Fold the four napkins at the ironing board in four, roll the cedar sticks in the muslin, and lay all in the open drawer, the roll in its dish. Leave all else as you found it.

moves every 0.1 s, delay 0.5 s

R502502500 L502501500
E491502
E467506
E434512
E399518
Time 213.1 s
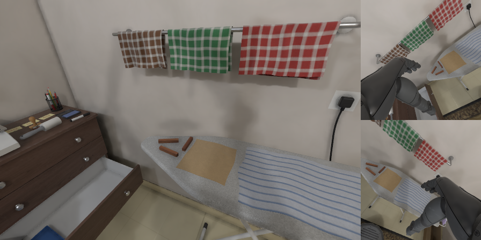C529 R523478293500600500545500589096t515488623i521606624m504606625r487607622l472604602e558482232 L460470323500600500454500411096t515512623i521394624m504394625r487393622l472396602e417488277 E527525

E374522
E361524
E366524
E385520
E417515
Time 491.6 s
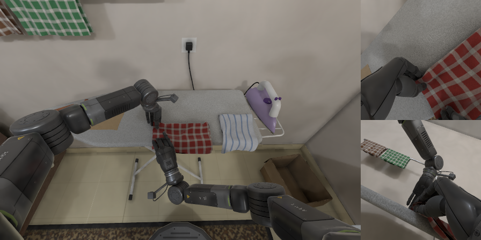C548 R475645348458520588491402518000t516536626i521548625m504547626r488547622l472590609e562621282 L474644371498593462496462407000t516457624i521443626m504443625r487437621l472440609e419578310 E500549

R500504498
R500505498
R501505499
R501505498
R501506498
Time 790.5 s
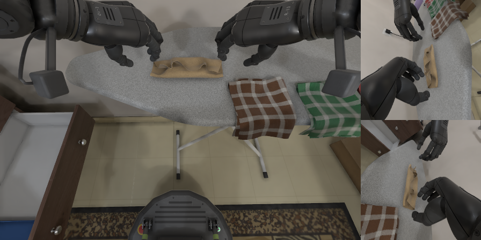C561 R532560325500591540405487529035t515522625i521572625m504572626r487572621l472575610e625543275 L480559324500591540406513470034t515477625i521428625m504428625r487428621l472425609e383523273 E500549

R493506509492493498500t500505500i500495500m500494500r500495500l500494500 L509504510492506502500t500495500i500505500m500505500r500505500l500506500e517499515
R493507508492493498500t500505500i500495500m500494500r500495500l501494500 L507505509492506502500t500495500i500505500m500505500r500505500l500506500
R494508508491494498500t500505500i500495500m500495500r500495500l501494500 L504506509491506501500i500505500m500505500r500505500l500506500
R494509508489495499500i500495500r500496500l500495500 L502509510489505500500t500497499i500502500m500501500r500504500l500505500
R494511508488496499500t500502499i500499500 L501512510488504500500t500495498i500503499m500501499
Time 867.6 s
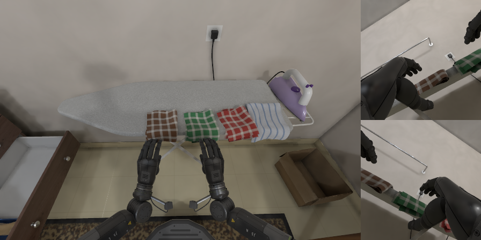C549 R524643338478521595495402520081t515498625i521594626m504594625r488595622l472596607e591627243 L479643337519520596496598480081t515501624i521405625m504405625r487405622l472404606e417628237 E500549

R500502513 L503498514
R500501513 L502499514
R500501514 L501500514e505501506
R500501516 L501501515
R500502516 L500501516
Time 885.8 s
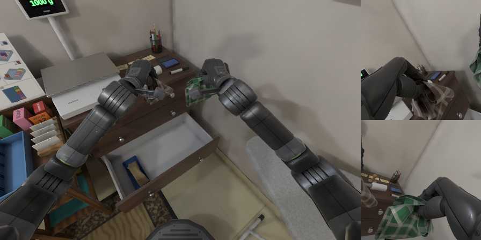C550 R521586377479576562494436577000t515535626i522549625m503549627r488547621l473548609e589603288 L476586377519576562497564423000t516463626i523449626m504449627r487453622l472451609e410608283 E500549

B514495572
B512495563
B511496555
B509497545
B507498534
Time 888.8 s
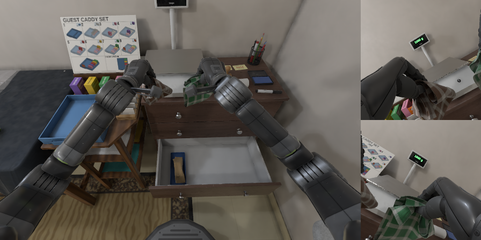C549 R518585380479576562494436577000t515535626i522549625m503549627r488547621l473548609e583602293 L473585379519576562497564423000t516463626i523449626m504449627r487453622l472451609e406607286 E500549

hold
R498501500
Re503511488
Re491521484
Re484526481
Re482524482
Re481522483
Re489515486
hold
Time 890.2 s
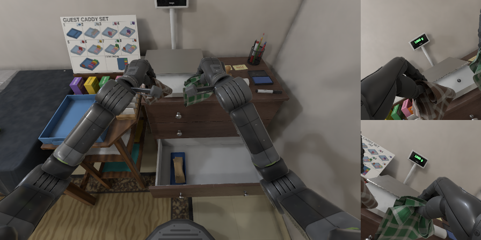C549 R518585380479576562494436577000t515535626i522549625m503549627r488547621l473548609e567615287 L473585379519576562497564423000t516463626i523449626m504449627r487453622l472451609e406607286 E500549

R498502499 L498503499
R498506499e509507494 L498506500e519509508
R498511500e507514494 L498511500e522516508
R498516500e507519495 L498516499e523522508
R499519500e509522496 L498519499e522525508
R499523499e509525495 L499523500e522528508
R498527499e508528494 L499528500e522531507
R498529500e508529494 L498529500e521531506
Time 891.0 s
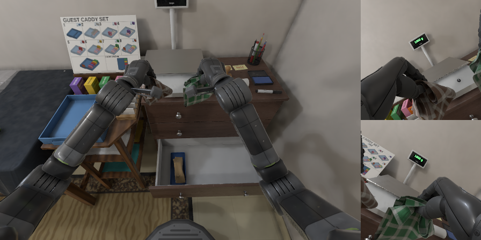C549 R518586380479576562494436576000t515535626i522549625m503549627r488547621l473548609e566615286 L473586379519576563497564423000t516463626i523449626m504449627r487453622l472451609e406608286 E500549

R499528500e509528495 L498528499e520530507
R499525500e510527497 L498525499e519529509
R498523499500500500500e510526498 L498524500500500500500e518527510
R498523499e510526499 L498523500e518526511
R498524499e509527499 L499524500e518527511
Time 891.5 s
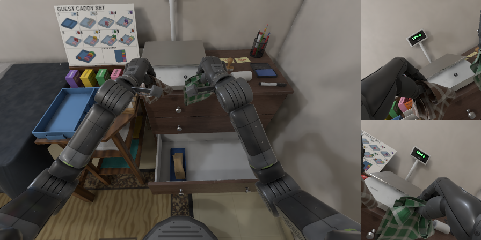C550 R518586378479576562494436577000t515535626i522549625m503549627r488547621l473548609e563617283 L473586377520576562497564423000t516463626i523449626m504449627r487453622l472451609e411611283 E500549

R499524500e509527499 L499524499e517528511
R499525500499500500500e509528499 L498526499e517529510
R498524500e509527500 L498524499e517528511
R498525499e509528499 L498525500499500500500e517528511
R498524499e509528499 L498524500e517527512
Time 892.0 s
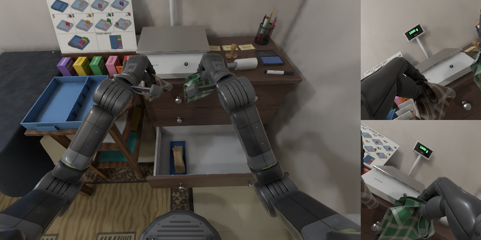C552 R518587373479576561494436577000t515535626i522549625m503549627r488547621l473548609e562618279 L473587373519576562497564423000t516463626i523449626m504449627r487453622l472451609e413614278 E500549

R499523500e509527500 L499524500e516527512
R498522500e509527502 L499523499e516527512
R498523500e509528501 L498523499e516528512
R498523499e508529502 L498523499e517528513
R499524499e508529502 L498524500e517529513
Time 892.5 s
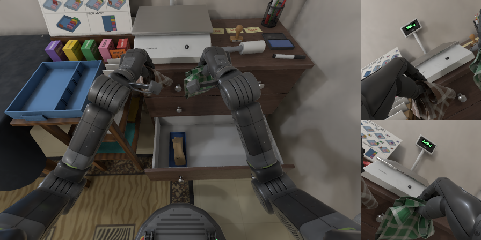C555 R518586367478576561494437577000t515535626i522549625m503549627r488547621l473548609e561619275 L473586367519576562497563423000t516463626i523449626m504449627r487453622l472451609e416615273 E500549

R499524499e508530502 L499525500e517530513
R499523500e507529504 L498524500e516529514
R498521500e506529505 L499522499e517528515
R498523499e506530504 L498523499e517529515
R499524499e506531504 L499523499e517530515
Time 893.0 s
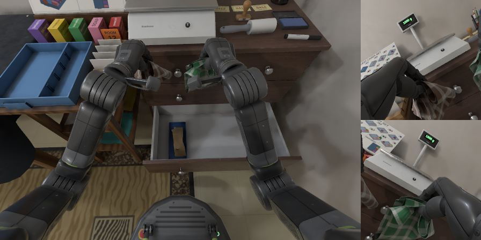C559 R519584360479576561494437577000t515535626i522549625m503549627r488547621l473548609e560619269 L474584359519577561497563422000t516463626i523449626m504449627r487453622l472451609e418616268 E500549

R499523499e506531505 L498523500e518530516
R498522499e505531506 L498523500e518530516
R498521499e504530507 L498522499e518530517
R498521499e504531508 L499522499e519530518
R499520499e503531510 L499520499e520530520
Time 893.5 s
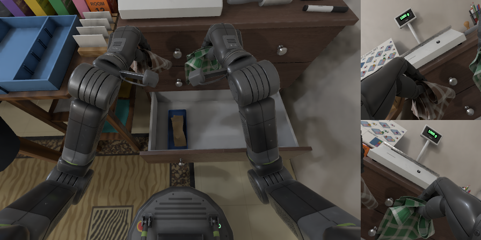C564 R519580351479576561494437577000t515535626i522549625m503549627r488547621l473548609e559619264 L474580350519577561497563423000t516463626i523449626m504449627r487453622l472451609e421616262 E500549

R498517499e501529512 L499517499e521528523
R498512498501500500500e500526515 L498512499501500500500e521524525
R498507498e501519511 L498508498e520517520
Re504510504 L498503499e518508513
R499499498 L498499498501500499500e514500507
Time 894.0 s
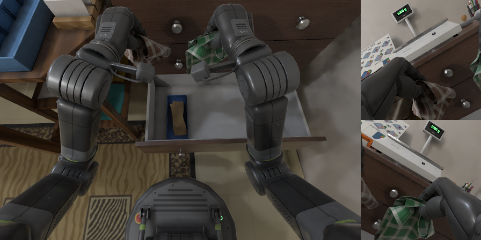C569 R519574340479576561494437577000t515535626i522549625m503549627r488547621l473548609e557617258 L474574339519577561497563422000t516463626i523449626m504449627r487453622l472451609e425616257 E500549

R498501498 Le511499504
L498504500
hold
hold
hold
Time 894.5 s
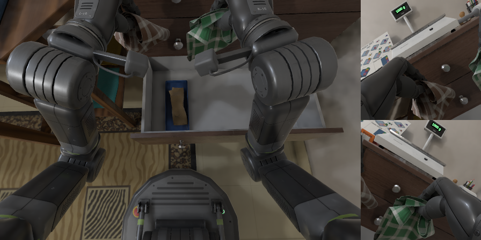C573 R520565331478576562494436577000t515535626i522549625m503549627r488547621l473548609e554613257 L475565330519576562496564423000t516463626i523449626m504449627r487453622l472451609e431613255 E500549

hold
hold
hold
hold
hold
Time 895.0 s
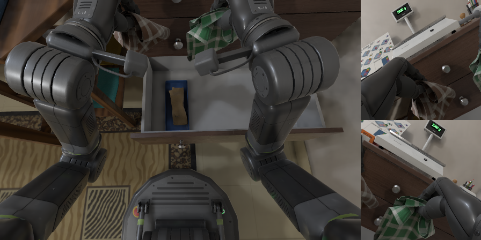C573 R520565331478576562494436577000t515535626i522549625m503549627r488547621l473548609e553613257 L475565331520575563497564424000t516463626i523449626m504449627r487453622l472451609e432613255 E500549

hold
hold
hold
hold
hold
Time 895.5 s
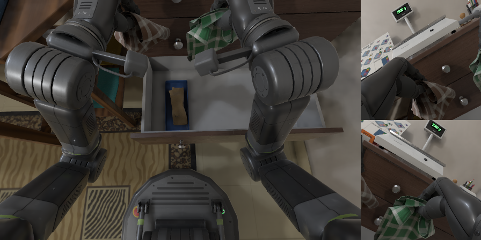C573 R520565331478576562494436577000t515535626i522549625m503549627r488547621l473548609e553613257 L475565331520575563497564423000t516463626i523449626m504449627r487453622l472451609e432613255 E500549

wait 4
R502504499 L501504499499500500500e506496507
R507509498498500500500e525502492 L503507498498500500500e503495508
R513514497496500499500e538501491 L506511497496500500500e499495509
R517517497495500499500e547500490 L508515496495500500500e498494510
R520521497494500500500e549500484 L510517495494500500500e497493511
R522523496493500500500e543501479 L511519494494500500500e498493511
R523524495493500500500 L511519494493500500500e501493512
R523523495493500500500 L511519495493500500500e508496510
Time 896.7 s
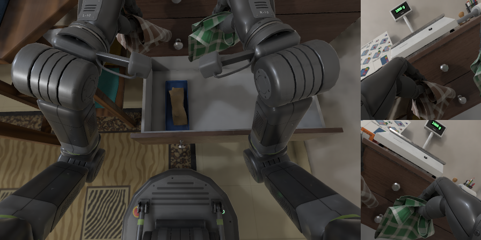C573 R522567331478577560494437578000t515535626i522549625m503549627r488547621l473548609e556614256 L476566330519577561497563422000t516463626i523449626m504449627r487453622l472451609e430613255 E500549

R522524495493500500500 L511519495493500499500e509496510
R522524495493500499500 L512520495493499499500e508495511
R523525494492500499500 L511520494493499500500e510497509
R523524494492500500500 L511519494493500500500e515500507
R523524494493500500500 L511519494494501500500e514499508
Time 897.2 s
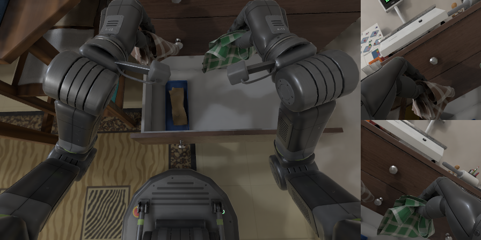C573 R533578329479583552494446584000t515535626i522549625m503549627r488547621l473548609e573614251 L482575328519583553497554416000t516463626i523449626m504449627r487453622l472451609e424611257 E500549

R523524493493500499500 L511520494494500500500e509496511
R523524493493500499500 L511520494494500500500e510496510
R522523493493500500500 L511518494493500499500e511495510
R522524492492500500500 L511520494493500499500e510495511
R522524492492500499500 L511519495493500500500e512496510
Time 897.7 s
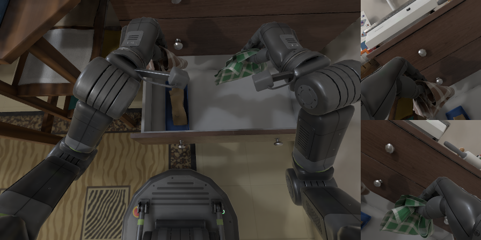C573 R545590326478589540494457590000t515535626i522549625m503549627r488547621l473548609e583614241 L488585325519588543498544410000t516463626i523449626m504449627r487453622l472451609e425610258 E500549

R522524492493500499500 L511520495494500500500e518501506
R521524492493500500500 L512519494494500499500e521503503
R521525492493500500500 L512520494493500500500
R520525493493500499500 L512520494493500500500
R520526493493500499500 L512520494494500500500
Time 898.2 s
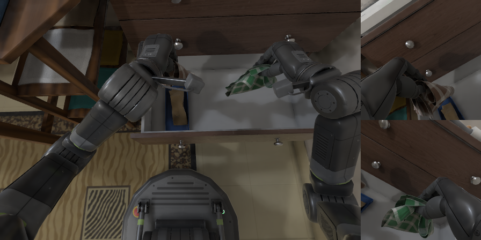C573 R558602322479593529493469595000t515535626i522549625m503549627r488547621l473548609e591613230 L495594322519592533498534406000t516463626i523449626m504449627r487453622l472451609e424609260 E500549

R518527493493500500500 L512521494494500499500
R518527493494500500500 L513521495494500499500
R518528493494500499500 L514522495494500500500
R518529493494500499500 L514522495494500500500
R516529494494500500500 L514521494494500500500
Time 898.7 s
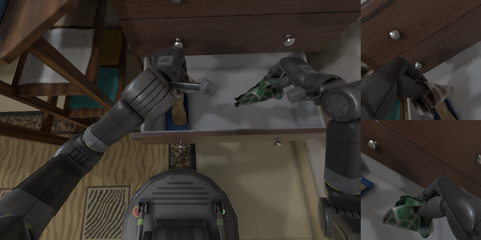C573 R569615318480596517493481598000t515535626i522549625m503549627r488547621l473548609e597611221 L501604318519596522498523403000t516463626i523449626m504449627r487453622l472451609e428611259 E500549

R514527494494500500500 L513520495495500500500
R512524494495500499500 L512518495496500499500
R510519495496500499500 L509515496496500499500
R506514497497500500500 L506511497497500500500
R503507498
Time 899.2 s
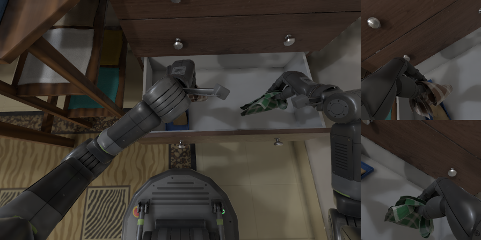C573 R579629314480598506493492599000t515535626i522549625m503549627r488547621l473548609e600608215 L508615316520597512498512401000t516463626i523449626m504449627r487453622l472451609e434613256 E500549

hold
hold
R498500500
hold
hold
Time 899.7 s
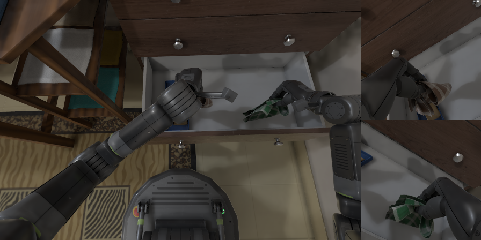C573 R584639312480598499493499600000t515535626i522549625m503549627r488547621l473548609e601607213 L514622314520598505498506400000t516463626i523449626m504449627r487453622l472451609e438614254 E500549

hold
R497499500
hold
hold
hold
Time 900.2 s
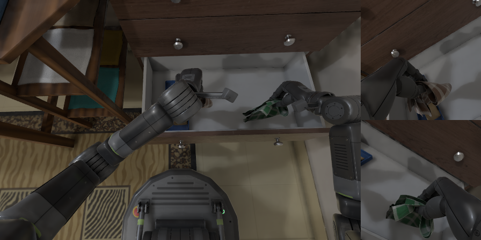C573 R585639312480598499493499600000t515535626i522549625m503549627r488547621l473548609e601607212 L514622314520598505498506400000t516463626i523449626m504449627r487453622l472451609e438615254 E500549

hold
hold
hold
hold
hold
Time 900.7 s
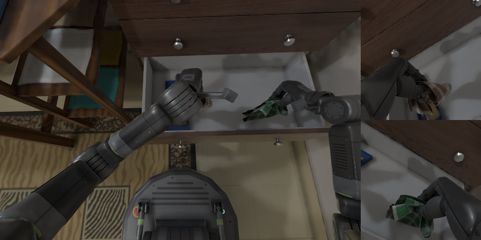C573 R584639312480598499493499600000t515535626i522549625m503549627r488547621l473548609e601607213 L514622314520598505498506400000t516463626i523449626m504449627r487453622l472451609e438615254 E500549

hold
R498503498
R499506497
R499510496
R499512497499500500500e496502497
R499514497
R499515498
R499516498499500499500
